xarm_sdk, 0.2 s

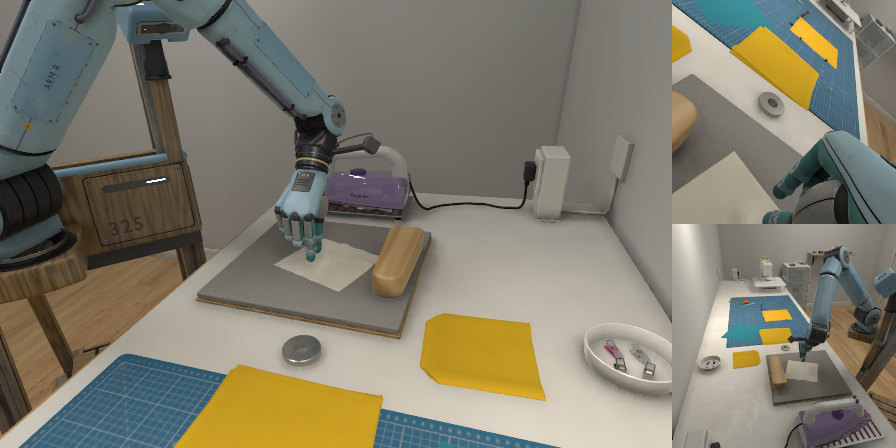R 444 382 67, 0 0 -100, 68 -73 0, 6, tips 14 31 126, 16 60 127, 7 44 68, -10 42 60, -22 41 54. Camera 1050 136 412, -82 40 -42, 46 89 -5
arm.set_servo_cartesian([443.7, 381.9, 67.2, -179.8, 0.0, 43.2])
arm.set_gripper_position(50)
arm.move_thumb(14.3, 30.9, 126.4)
arm.move_index(15.9, 59.6, 127.5)
arm.move_middle(6.7, 43.5, 68.3)
arm.move_ring(-10.2, 42.1, 59.9)
arm.move_little(-21.9, 40.8, 54.3)

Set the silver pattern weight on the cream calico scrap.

arm.set_servo_cartesian([464.3, 369.8, 87.8, -180.3, 0.1, 48.3])
arm.set_gripper_position(403)
arm.move_thumb(14.9, 3.9, 124.6)
arm.move_index(15.1, 87.4, 126.0)
arm.move_middle(6.2, 43.6, 73.6)
arm.move_ring(-10.1, 39.5, 64.3)
arm.move_little(-20.9, 38.8, 58.6)
